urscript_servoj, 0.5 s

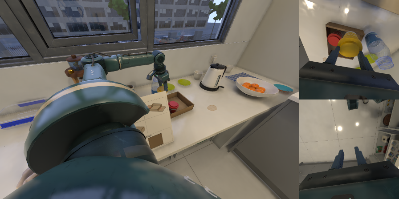R joints 97 59 -96 123 93 -88 63, 379 -228 206, 1 0 -100, 0 100 0, 34. L joints 80 89 -81 96 89 -74 4, 431 517 196, 26 -2 -96, 6 100 -1, 57. Torso joints 377. Base. Head 60 40. Camera 72 74 564, 38 66 -64, 87 -50 0
servoj([1.6979, 1.0373, -1.6747, 2.1429, 1.6211, -1.5387, 1.0997]) # right
rq_move(176) # right
servoj([1.4032, 1.5507, -1.4146, 1.6739, 1.5555, -1.2944, 0.0625]) # left
rq_move(124) # left
set_torso([0.377])
set_base([0.000, 0.000, 0.0000])
set_head([1.0509, 0.6992])

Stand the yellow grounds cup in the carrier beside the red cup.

servoj([1.7038, 1.0382, -1.6706, 2.1432, 1.6287, -1.5445, 1.0991]) # right
servoj([1.4680, 1.2166, -1.4450, 1.3740, 1.6062, -1.3314, -0.2699]) # left
rq_move(138) # left
set_torso([0.373])
